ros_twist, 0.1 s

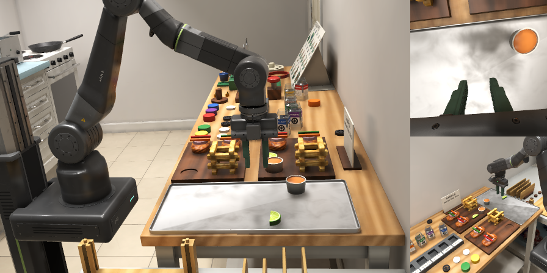R 577 -75 112, 0 0 -100, 100 3 0, 33. Base. Camera 698 -1141 580, -21 92 -34, 98 19 -9

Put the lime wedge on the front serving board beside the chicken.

twist: {linear: {x: 0.099, y: -0.204, z: -0.092}, angular: {x: -0.02, y: 0.00, z: -0.07}}
gripper: {position: 0.033}
cmd_vel: {linear: {x: 0.000, y: 0.000}, angular: {z: 0.00}}
